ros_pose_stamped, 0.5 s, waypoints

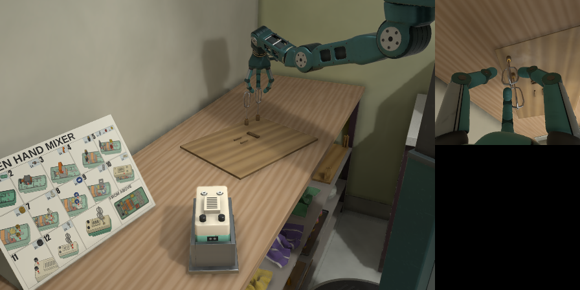R 719 -35 154, -1 0 -100, -81 59 1, 44, tips 0 -30 152, 26 15 152, -26 15 153. Base. Camera -552 998 702, 75 -49 -45, -55 -84 -1
pose: {position: {x: 0.7187, y: -0.0354, z: 0.1540}, orientation: {x: 0.454, y: -0.891, z: -0.002, w: 0.003}}
gripper: {position: 0.0439}
thumb: {thumb_x: 0.0000, thumb_y: -0.0304, thumb_z: 0.1524}
index: {index_x: 0.0263, index_y: 0.0152, index_z: 0.1523}
middle: {middle_x: -0.0261, middle_y: 0.0150, middle_z: 0.1525}
base: {forward: 0.0000, left: 0.0000, turn_left: 0.000}

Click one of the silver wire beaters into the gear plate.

pose: {position: {x: 0.7185, y: -0.0352, z: 0.1102}, orientation: {x: 0.454, y: -0.891, z: -0.002, w: 0.002}}
gripper: {position: 0.0436}
thumb: {thumb_x: 0.0000, thumb_y: -0.0305, thumb_z: 0.1524}
index: {index_x: 0.0264, index_y: 0.0153, index_z: 0.1522}
middle: {middle_x: -0.0263, middle_y: 0.0148, middle_z: 0.1525}
